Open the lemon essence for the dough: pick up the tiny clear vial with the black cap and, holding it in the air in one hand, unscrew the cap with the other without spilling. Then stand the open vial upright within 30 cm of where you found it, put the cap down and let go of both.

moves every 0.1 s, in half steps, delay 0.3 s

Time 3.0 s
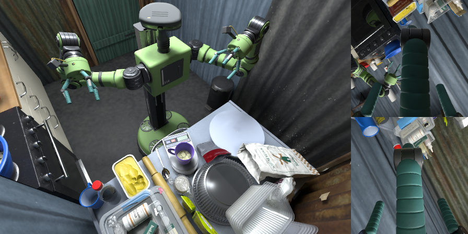C554 R421618353534547418592503540102e371652417 L546613389434545440561487422102e595653443

hold
R500496500 L500496500
R500488500e500488500 L500488500e500488500
R500474500e500474500 L500474500e500474500
R500460500e500460500 L500460500e500460500
R500444500e501446497 L500444500e499444498
R500440500e500440496 L500440500e499440498
R500436500e501438497 L500436500e499438498
R500442500e499442498 L500442500e500442500
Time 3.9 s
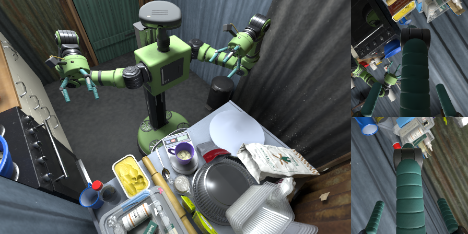C554 R421615353534547419592503540102e371649417 L546610388434545440561487422102e595650443

R500440500e500440500 L500440500e500440500
R500440500e500440500 L500440500e500440500
R500440500e500442500 L500442500e503440501
R500438500e500438500 L500438500e500438500
R500438500e500438500 L500438500e500438500
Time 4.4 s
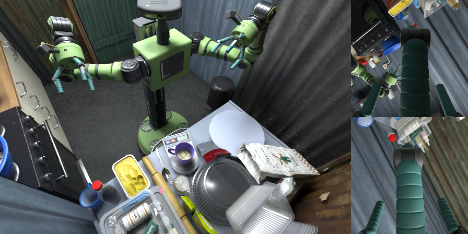C554 R421604353534547419592503540102e371637416 L546598388433545440561487422102e595639443

R500438500e500438500 L500436500e500438500
R500438500e500438500 L500438500e500440500
R500438500e500438500 L500438500e500438500
R500438500e500438500 L500438500e500438500
R500438500e501438502 L500438500e502440499
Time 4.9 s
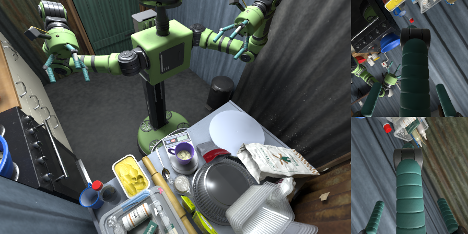C554 R421593353534547419592503540102e371626416 L546588388434545440561487422102e595627443

R500436500e500436500 L500436500e500438500
R500440500e499438503 L500440500e501440502
R500448500e499446506 L500448500e502446503
R500462500 L500462500
hold
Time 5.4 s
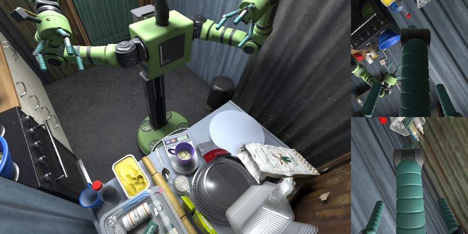C554 R421580353534547419592503540102e371614416 L546575388434545440561487422102e595615443

R500488500
hold
hold
hold
hold
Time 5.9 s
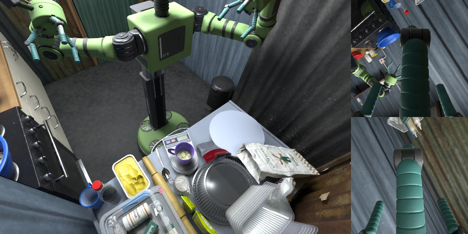C554 R421573353534547418592503540102e371607417 L546568389434545440561487422102e595608443

R514496500494488494492 L499504498500504496491
R531492497490476487486 L500512496496506490484
R552486493483460480500 L500522493495510484500
R570480487476448473495 L503532489495514480491
R590472482469436465500 L503544486493520474500e503502501
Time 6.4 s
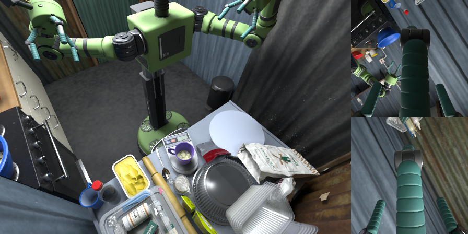C554 R422573353536546419591502542091e371607416 L546568389433545441560486422096e595608443

R605462475465430458494 L506556482490524466494e506500506
R617452465462428451500 L508570479488530458500e509500511
R623444452463432445494 L510584475489534453493e510500513
R627436435467440440500 L511592472490538450500e507504507
R629432415473450434495 L513598471489538448494e506500506
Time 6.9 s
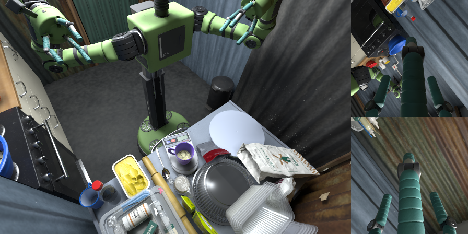C554 R437568350570522433570496572076e372618408 L546575386435553446548474417072e595609443

R628436395483464431500 L515602472491540447500e504502502
R624442378497480427494 L515604472492542449493e504498502
R613460368512496429500 L518604472494544449500e500500500
R600480365527508429495 L519604474495546451494e501498497
R583508368539518433500 L520604476496546453500
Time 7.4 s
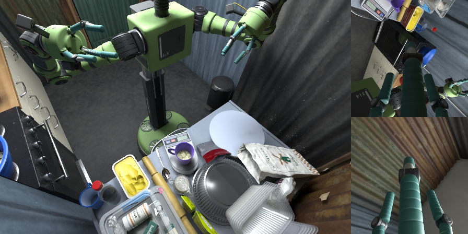C554 R461557337590479463536491593061e377622394 L548593381443570456516457411055e596609445

R570530374547526435494e528458454 L520602476498548454493e496490493
R559556379556532439500e546444434 L518600477500550455500e493492488
R550580384562536440494e558448426 L520596478501552457494e492486486
R544606390567540442500e571448421 L521592480502554458500e487492480
R538628398570544442497e586456416 L522588482503554460500e486492478
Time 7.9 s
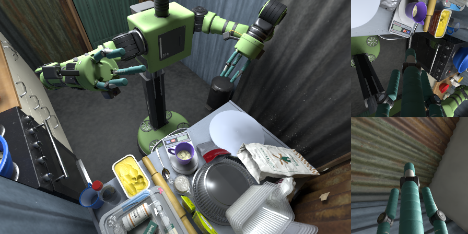C554 R478554313572450452530460586046e384613378 L551612376456584469475456414037e595609444

R534650411573548440500 L520580483504556462500e482486476
R528670421575552439500 L519574486506558464500e484478482
R524688433574556442500 L519566488505558466500
R522700444572558446500 L520558490506560468500
R518706453571560451500e646512432 L519548493505560471500e482478478
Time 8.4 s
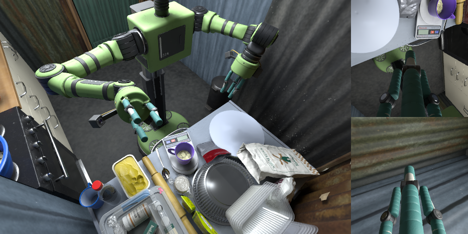C554 R486570295540455420526422557036e397604363 L555628373470594482441467426030e593607441

R516708464567560456500e644526443 L517540494506560472500e481474481
R512710474563560461500e636538458 L516532495505556474500
R511708484562560466500e632550470 L512524497504552476500
R510708489557558471500e620562481 L509516499504544481500
R508702495555556475500e617568491 L507512500502534485500
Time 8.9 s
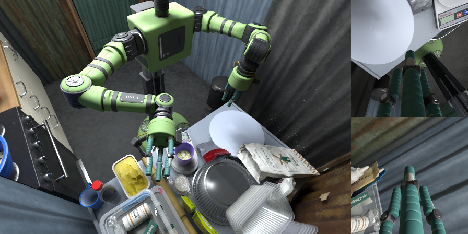C554 R490610283493496400504400504036e423603349 L559639371487599496410486458030e590603436

R508682497549550481500e603566499 L506508501503526489500
R506656501541542486500e589558506 L504504500502520492500e493488497
R505630504534536490500e575550510 L503500501501514494500
R503610505529528494500e566544511
R502576503520520495500e546530509
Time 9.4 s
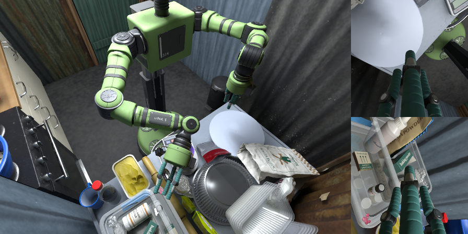C554 R492644281463530412484405474036e446614345 L560642370498600499402497481030e587601434

R501544502
hold
hold
hold
hold
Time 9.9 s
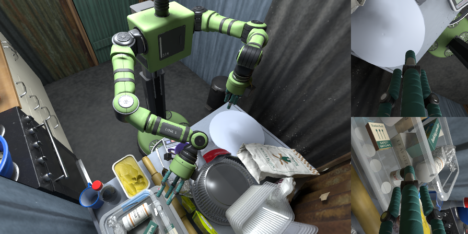C554 R493664281450547428473412461036e457622347 L561642370500600500401500487030e587600434

R497508495
R494518490
R488532481
R485540476
R483544473
R484542475
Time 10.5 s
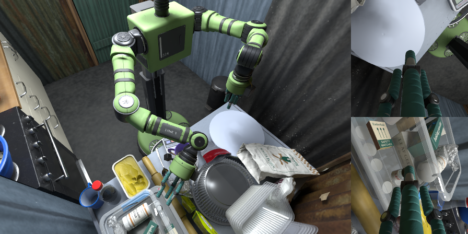C554 R492665281450548428472412461036e457622347 L561642371500600500401500487030e587600434

R488536481502500499500
R493528488505500497500
R496522493512500493500
R498522497517498489500
R497522495522500486500
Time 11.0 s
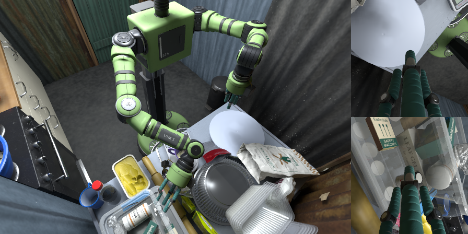C554 R489673276449548428472412461036e458626348 L561642370500600500401500487030e587600434

R497522495523500483500
R498520497519500486500
R499516498514500489500
hold
R499510498505500497500
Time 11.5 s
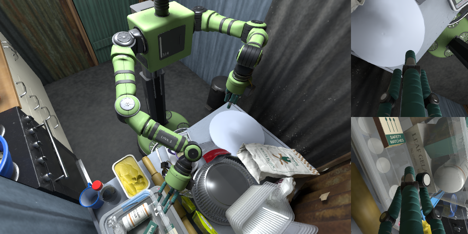C554 R489676276452556432468417454033e457626347 L561642371500600500401500487030e587600434

hold
R499506498502500499476
hold
hold
hold
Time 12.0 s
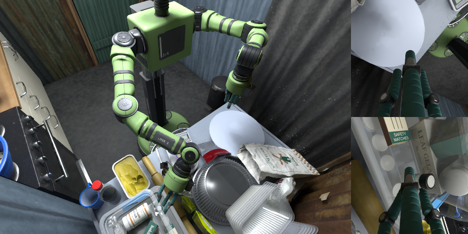C554 R489677276456564437463423448032e456626347 L561642371500600500401500487030e587600434

hold
hold
hold
hold
hold
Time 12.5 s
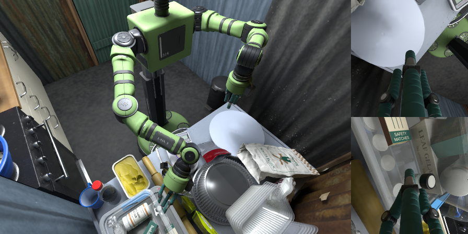C554 R489678275456564437463423448026e456626347 L561642371500600500401500487030e587600434

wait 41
R499502498
R500492500
R502480503
R507466512
R517452523
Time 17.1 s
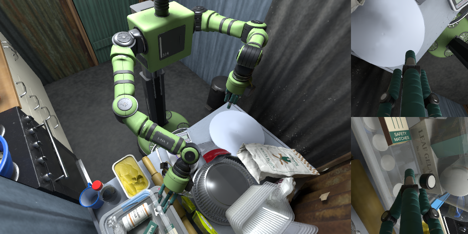C554 R489678275456564437463423448026e456626347 L561642371500600500401500487030e587600434

R525440536
R530434545e503466493
R529438543
R525450536501500502500
R517468523
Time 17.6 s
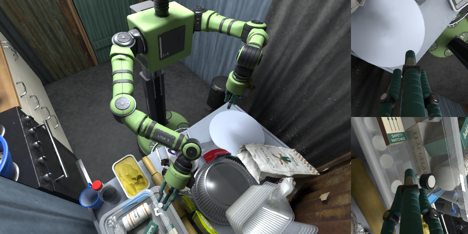C554 R491672278456564437463423447026e455623347 L561642370500600500401500487030e587600434

hold
hold
hold
hold
hold
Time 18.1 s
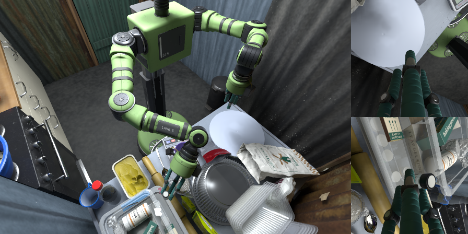C554 R495663284456564437463423447026e456619346 L561642371500600500401500487030e587600434

hold
hold
hold
hold
hold
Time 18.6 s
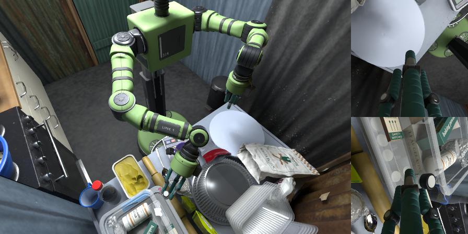C554 R495663284456564437463423447026e456619346 L561642370500600500401500487030e587600434

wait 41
R510498515500496500500
R520496532500490500500
R538494561500478500500 L496500498
R552492583500466500500 L495500496500502500500
R562492600500456500500 L489500490
R564494606500450500500 L484500486500504500500
R564496606500448500500 L479498482500506500500
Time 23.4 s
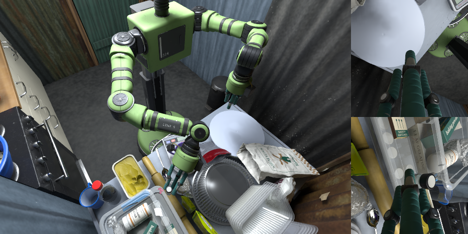C554 R498662289460564434467423445026e455619346 L560642370500600500401500487030e587600434

R563498605500448500500e490498499 L474498476500508500500
R561500601500448500500e494496499 L469498472500510500500
R561502598501448502500 L464498468500514500500
R560504597503446501500 L461498463499516498500
R560504597503446501500 L457498461499516498500
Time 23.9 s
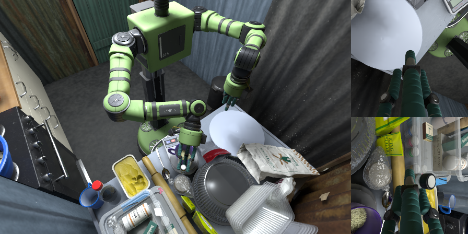C554 R510661309483564425486423438026e451620346 L557642367500600500401500490030e584599431

R561506598502446499500 L456498459499518498500
R560508599500446500500 L454498460500518500500
R563510605500446500500 L454500460500518500500
R565510608500446500500e528504504 L456504459498516501500
R565510612500448500500e539506506 L460512462498514501500
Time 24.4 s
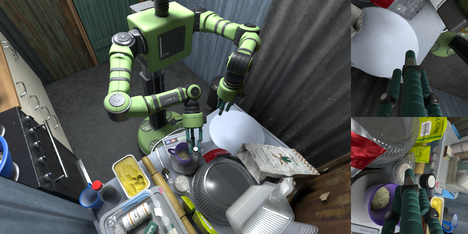C554 R522662327509564424508423436026e451620346 L550642361500600500400500500030e576599425

R565512612500452500500e546504506 L464520466498512501500
R556510597500460500500 L474530476500510500500
R545510576502470499500 L481534484
R527506547 L490532492
L495528496
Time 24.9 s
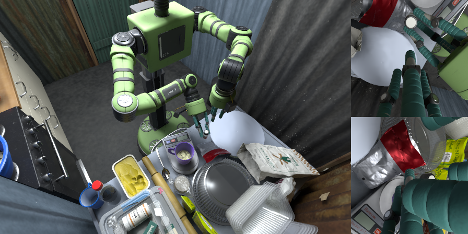C554 R534664347534564431528423443026e457621346 L542643353500600500400500510030e567598418

L499522498
L500518500
hold
hold
hold
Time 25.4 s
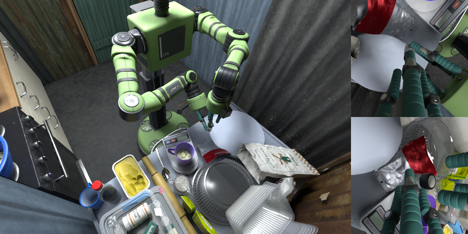C554 R538665355541564435534423445026e461622347 L540649352500600500401500512030e564601417

hold
hold
hold
hold
hold
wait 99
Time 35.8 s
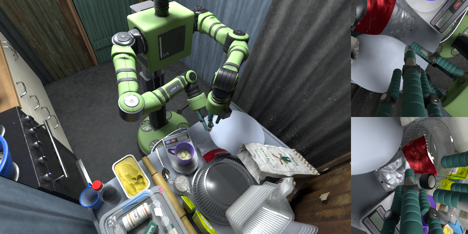C554 R538665355541564435534423445026e461622347 L540650352500600500401500512030e564602417

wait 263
L500508500
L498514501
L499522503
L499522503
L501522502
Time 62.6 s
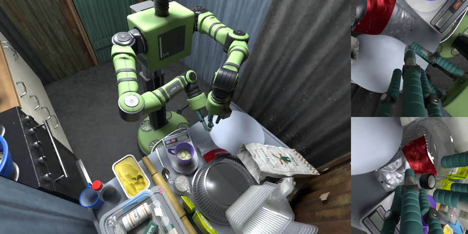C554 R538665355541564435534423445026e461622347 L540650352500600500401500512030e564602417

L500518500
hold
hold
hold
L500502500500500500479
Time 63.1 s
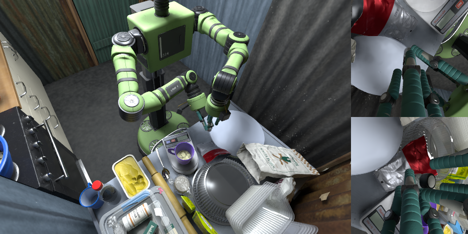C554 R538665355541564435534423445026e461622347 L540654352500600500401500512030e565604417

hold
hold
hold
L500500500500496500500
L500500500500478500500
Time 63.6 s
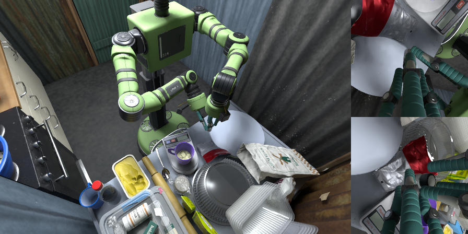C554 R538665355541564435534423445026e461622347 L540655352500600500401500512020e565605417

L500500500500454500500
L500500500500416500500
L500500500500382500500
L500500500500358500500
L500500500500346500500
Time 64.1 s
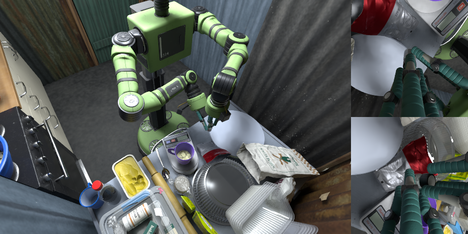C554 R538665355541564435534423446026e461622347 L540655352500600500400500505020e565605417

L500500500500342500500
L500500500500340500500
L500500500500340500500
L500500500500340500500
L500500500500342500500
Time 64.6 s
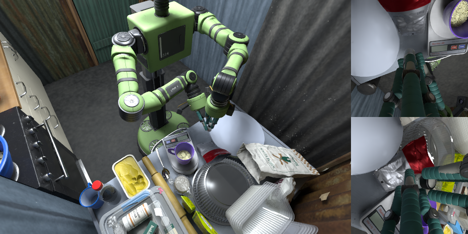C554 R538665355541564435534423445026e461622347 L540655352500600500430500429020e565604417

L500500500500342500500
L500500500500342500500
L500498500500340500500
L500498500500340500500
L500500500500340500500
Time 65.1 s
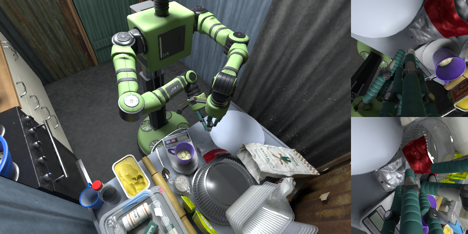C554 R538665355541564435534423445026e461622347 L540654352500600500514500401020e565604417

L500500500500340500500
L500500500500342500500
L500500500500342500500
L500500500500342500500
L500500500500340500500
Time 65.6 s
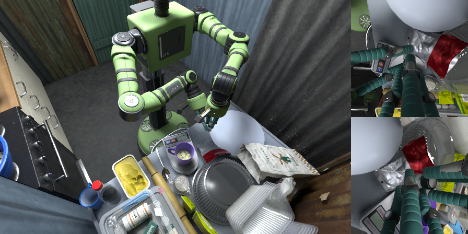C554 R538665355541564435534423445026e461622347 L540654352500600500592500461020e565604417

L500500500500340500500e498506497
L500500500502340499500
L500500500502340499500
L500498500500340500500
L500498500500346500500
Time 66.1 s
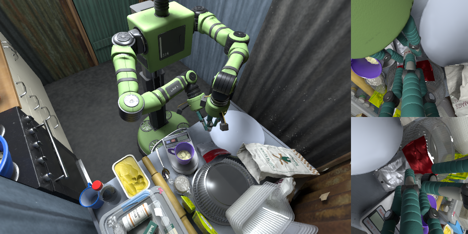C554 R538665355541564435534423445026e461622347 L540654352500600500575501566020e566604417

L500496500500372500500
L500492500500404500500
L498492501500440500500
R500500500
L498498501
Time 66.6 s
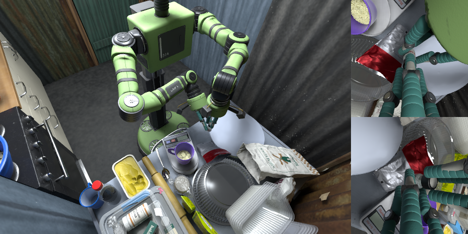C554 R538665355541564435534423445026e461622347 L540654352500600500494500600020e565604417

hold
hold
hold
hold
hold
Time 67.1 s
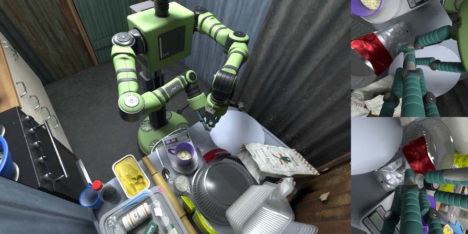C554 R538665355541564435534423445026e462622347 L540653352500600500461500592020e565604417

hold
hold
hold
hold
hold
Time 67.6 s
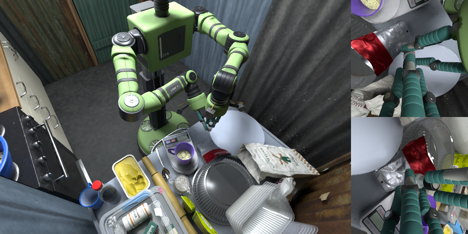C554 R538665355541564435534423445026e462622347 L540653352500600500461500592020e565604417

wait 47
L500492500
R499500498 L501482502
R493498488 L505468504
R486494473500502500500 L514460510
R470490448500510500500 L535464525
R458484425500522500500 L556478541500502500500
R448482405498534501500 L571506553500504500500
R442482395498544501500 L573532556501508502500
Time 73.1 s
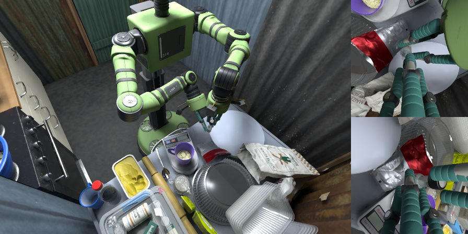C554 R538665354541564435534423445026e460622347 L540650353500600500461500592021e566602417

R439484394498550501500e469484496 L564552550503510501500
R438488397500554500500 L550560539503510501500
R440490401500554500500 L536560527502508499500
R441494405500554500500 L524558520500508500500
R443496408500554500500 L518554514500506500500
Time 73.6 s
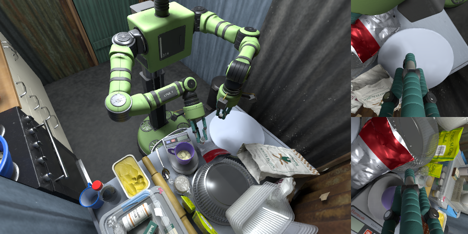C554 R529662338527564428522423440026e452620346 L552650361500600499463500593021e578603425

R444500410500554500500 L515552512500506500500
R444502410500554500500 L512548509500506500500
R444502410500552500500 L509546506
R442504411498552501500e512496500 L506542506500506500500
R441504409498552501500 L505542504
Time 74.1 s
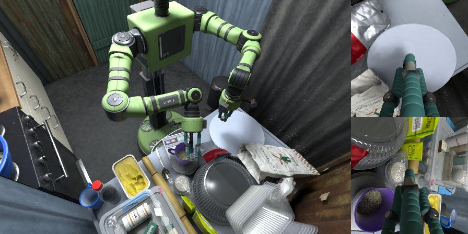C554 R517660318498564424498424436026e450619345 L557662366500600500469500595020e584609430

R440506403498554501500 L505540504
R437508398500552500500 L505538504500504500500
R435516396500548500500 L504538502500504500500
R435526399499542498500 L503536501
R437538407499530498500 L503534501500504500500
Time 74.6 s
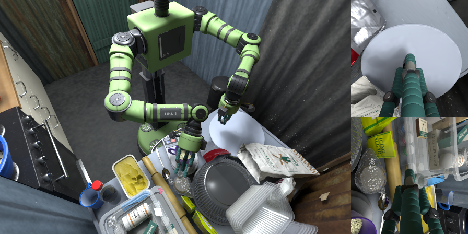C554 R507661302474564428479423439026e452619346 L559669366500600500471500596020e585613431

R445546419 L504534502
R454550434 L502532503500504500500
R464550450 L502532503
R474548462 L502530503
R482542471 L501530502
